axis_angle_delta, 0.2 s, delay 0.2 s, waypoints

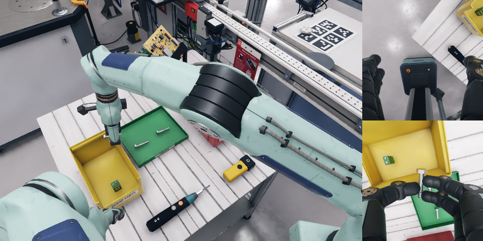R 740 -445 914, 11 6 -99, 46 -89 0, 2, tips 0 -16 160, 15 9 161, -15 9 161. L 609 -81 1011, 0 0 -100, 0 -100 0, 152, tips 0 92 177, 15 -91 178, -15 -91 178. Camera 425 -17 1592, 12 -61 -79, -98 -18 -2

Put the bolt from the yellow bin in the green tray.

right position: -3.7 -7.9 -1.8; rotation: 0.00 0.00 1.00 14.5; gripper: 0.0; thumb: 0.0 1.3 -0.8; index: 0.0 -0.9 -0.6; middle: 0.0 -1.0 -0.6
left position: 0.0 0.0 0.0
